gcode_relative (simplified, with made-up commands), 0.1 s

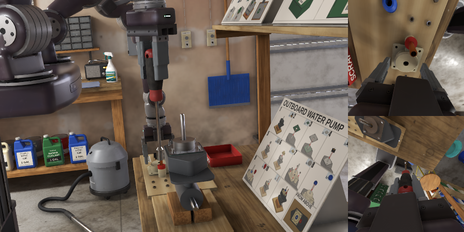R 331 -305 432, -2 0 -100, 58 -82 -1, 32. L 371 262 57, 0 0 -100, -100 0 0, 84. Base. Camera 267 -1110 533, 12 97 -23, 99 -14 -7

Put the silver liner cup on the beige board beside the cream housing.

T1 G91 G1 X-0.3 Y-0.1 Z0.1 A0.0 B0.0 C0.0 S22.7
T2 G91 G1 X0.3 Y-3.7 Z17.2 A0.0 B0.0 C0.0 S74.3
